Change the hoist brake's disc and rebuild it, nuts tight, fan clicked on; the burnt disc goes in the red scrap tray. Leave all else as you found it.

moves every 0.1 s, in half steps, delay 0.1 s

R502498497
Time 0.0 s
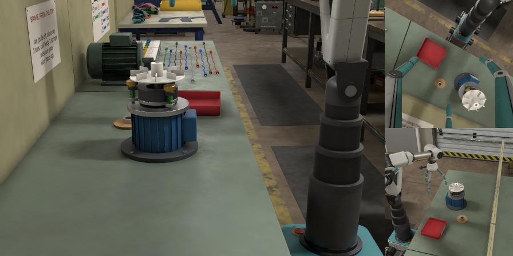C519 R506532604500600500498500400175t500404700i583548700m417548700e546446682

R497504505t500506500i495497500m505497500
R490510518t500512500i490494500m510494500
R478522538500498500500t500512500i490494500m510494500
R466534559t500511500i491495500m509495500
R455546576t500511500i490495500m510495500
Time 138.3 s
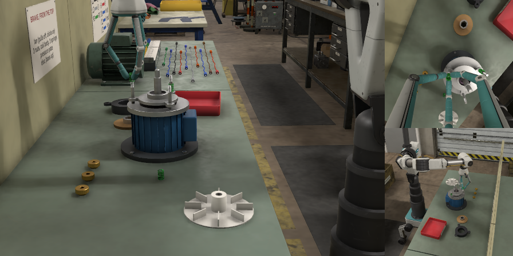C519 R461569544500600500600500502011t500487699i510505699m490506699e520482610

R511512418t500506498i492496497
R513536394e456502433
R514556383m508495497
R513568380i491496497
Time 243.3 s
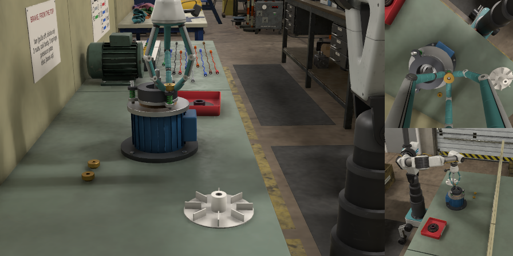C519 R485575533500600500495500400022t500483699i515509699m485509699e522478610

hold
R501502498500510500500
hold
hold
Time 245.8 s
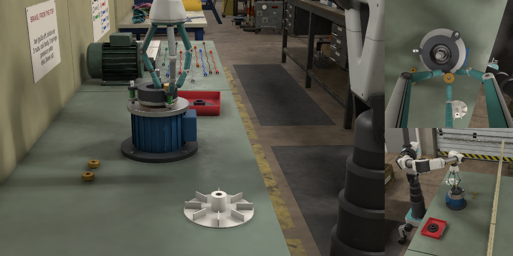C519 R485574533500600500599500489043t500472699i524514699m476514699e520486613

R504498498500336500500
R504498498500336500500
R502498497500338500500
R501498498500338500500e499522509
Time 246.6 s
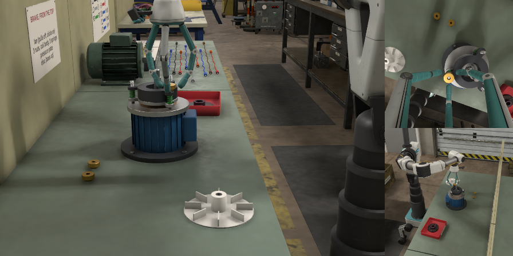C519 R485574533500600500488500599043t500472699i524514700m476514699e519493614

R502498497502338501500
R504498498500338500500e501516508
R503498500500338500500
R501498498500336500500
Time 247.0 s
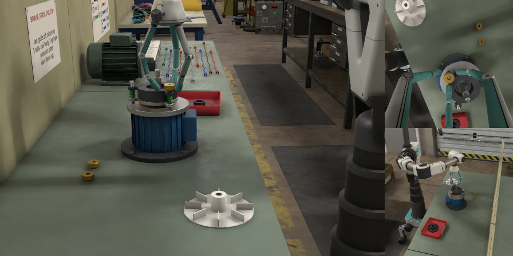C519 R485574533500600500415500553043t500472700i525514700m476514699e519496614

R501498498500336500500
R501498498500346500500e501514506
R501498498500388500500m499504501
R501498498500436500500
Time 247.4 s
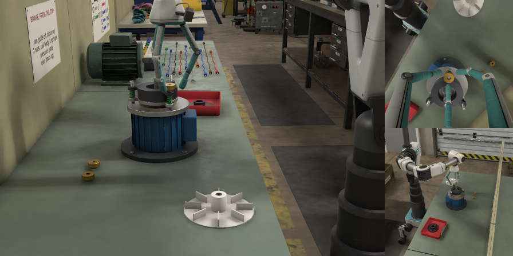C519 R485574533500600500405500469043t500472700i525514700m476513699e518498615

hold
hold
Rm500499500
R502498497
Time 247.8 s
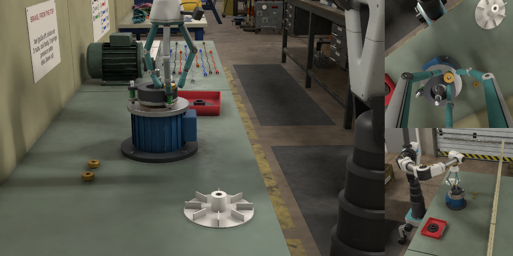C519 R485574533500600500412500452044t500472700i525514700m476515700e518498615

Rt500506500i495497500m505497500
hold
Rt500506500i495497500m505497500
Rt500506500i495497500m505497500
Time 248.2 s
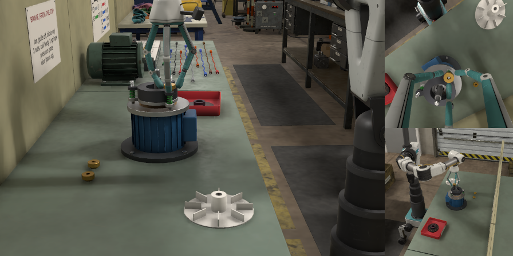C519 R485574533500600500412500452032t500478700i520511700m480511700e518498615

Rt500506500i495497500m505497500
Rt500506500i495497500m505497500
R502498497500526500500t500501500i499499500m501499500
R501498498500574500500t500507497i493496497m507496497
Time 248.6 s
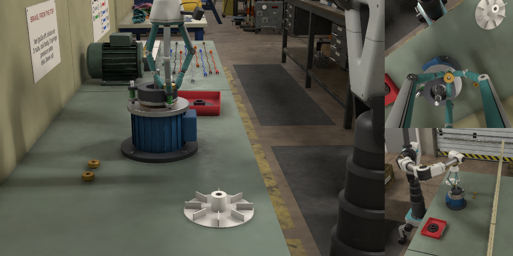C519 R485574533500600500411500454024t500482701i516509700m484510700e518498615

R501498498500620500500t500512495i486492494m513492494
R502498497502646501500t500516494i481490492m518489492e505486503
R502498497502658501500i482490493m517489493
R502496497500660500500
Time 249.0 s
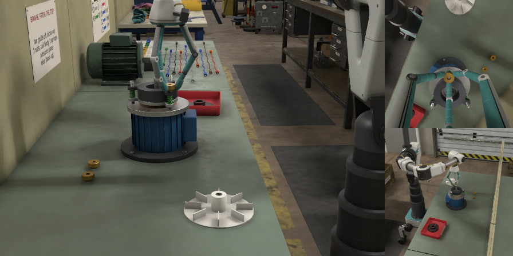C519 R485574533500600500403500523022t500483699i515509699m485509699e518496614

R501496498500662500500e506484502
R501496498500662500500
R501496498500664500500
R501496498500664500500e508482503
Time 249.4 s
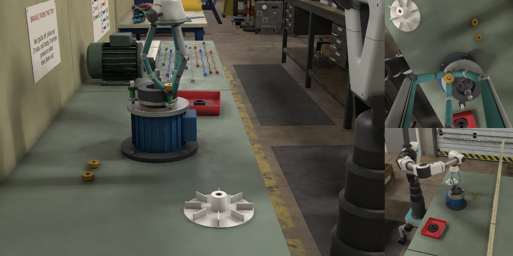C519 R485574533500600500457500590022t500483699i515509699m485509699e519494614

R501496498500664500500
R501496498502664501500
R501496498502662501500
R503496500502662501500e508482503
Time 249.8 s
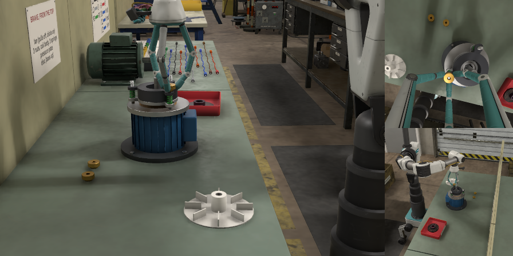C519 R485574533500600500544500590022t500483699i515509699m485509699e519491613

R503498500500662500500
R503496500500664500500e509478501
R503498500500664500500
R502496497500664500500
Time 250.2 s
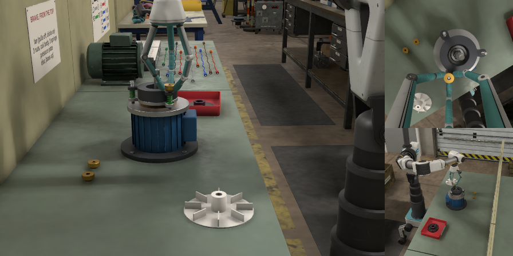C519 R485575533500600500598500522022t500483699i515509699m485509699e520488613

R502498497500662500500e506476495
R502496497500662500500
R504496498500662500500
R504496498500664500500
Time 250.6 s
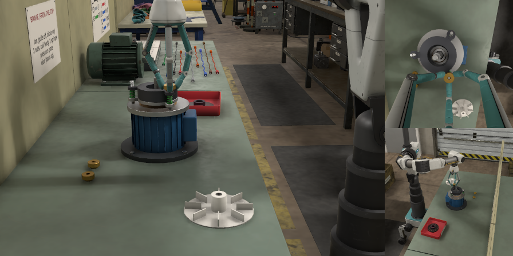C519 R485575533500600500578500437022t500483699i515509699m485509699e521484612

R504496498500664500500e507474493
R502498497500664500500
R502496497500636500500
R502496497500588500500
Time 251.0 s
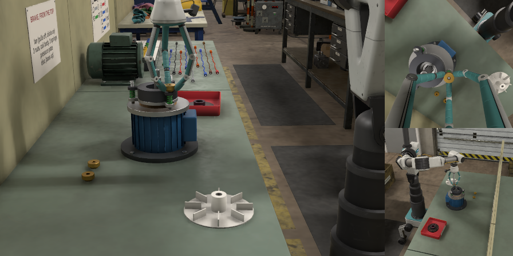C519 R485575533500600500502500400022t500483699i515509699m485509699e522479610

hold
R502496497500516500500
hold
hold
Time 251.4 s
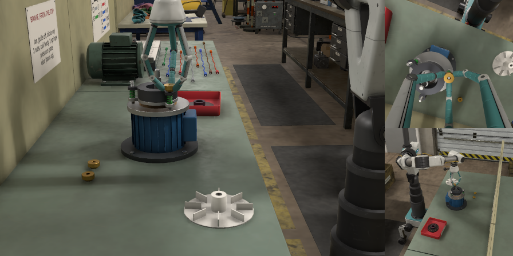C519 R485575533500600500483500401022t500483699i515509699m485509699e522478610

hold
Rt500511497i486493495m512491495
R502496497500492500500t500504499i495497499m504497499
R502496497500450500500t500499500i501500500m500501500
R501498498500402500500t500499500i501501500m499501500e499518512
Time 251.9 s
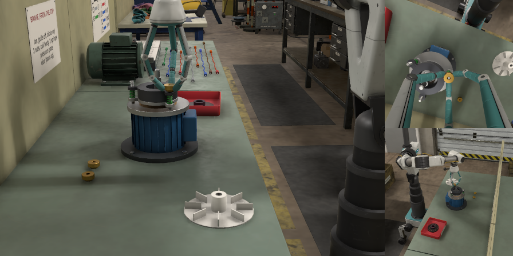C519 R485574533500600500490500401024t500481699i516509700m484509699e522479610

R501498498500364500500t500499500i502501500m499501500
R501498498502346501500t500498500i502501500m499501500
R502498497502340501500t500495500i505502500m496503500
R503498500502338501500t500492500i507504500m493504500e498526513
